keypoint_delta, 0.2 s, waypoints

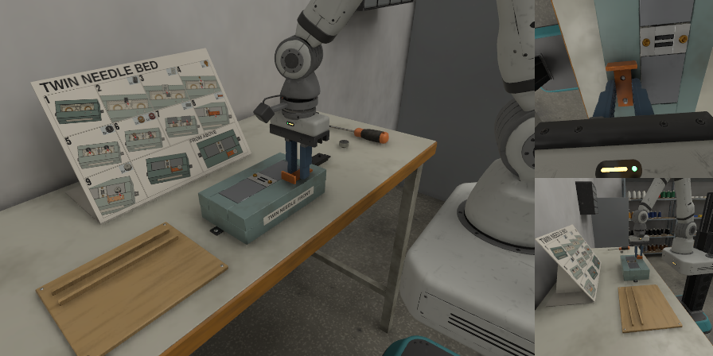R 50 350 653, 0 100 0, -72 0 69, 21. Base. Camera 1229, -2 49 87, 100 4 0

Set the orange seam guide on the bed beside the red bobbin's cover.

R500504500485500515515500485
